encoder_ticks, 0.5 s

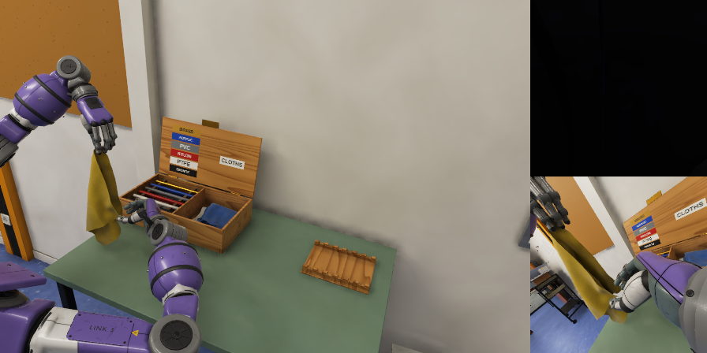R joints 91 67 -55 115 122 -27 28, 510 -88 189, -14 92 -36, 96 21 16, 26, tips 15 26 124, 21 67 125, 4 67 125, -12 68 122. L joints 144 5 -53 35 115 -111 -54, 524 -11 367, -3 -10 -99, 33 94 -10, 0, tips 14 -42 126, 21 -52 126, 3 -49 126, -13 -48 122. Torso joints 330. Base. Camera -154 -777 787, 83 33 -46, 40 -91 6
3086,2808,1424,3356,3441,1736,2371,26,15,26,124,21,67,125,4,67,125,-12,68,122,3691,2100,1447,2449,3359,784,1429,0,14,-42,126,21,-52,126,3,-49,126,-13,-48,122,330,0,0,2048

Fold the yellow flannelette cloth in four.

3132,2788,1346,3380,3381,1794,2416,26,15,26,124,21,67,125,4,67,125,-13,68,122,3691,2100,1447,2448,3359,784,1429,0,17,-59,120,20,-41,121,4,-44,123,-13,-48,122,330,0,0,2048
